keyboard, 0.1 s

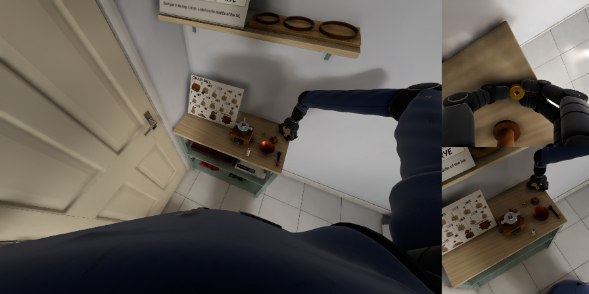R 486 929 659, 0 100 0, 53 0 -85, 16, tips 0 -20 157, 15 19 159, -15 18 159. Base. Camera 930, 0 86 52, 100 0 0

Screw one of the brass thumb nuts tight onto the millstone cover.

> r7 x15
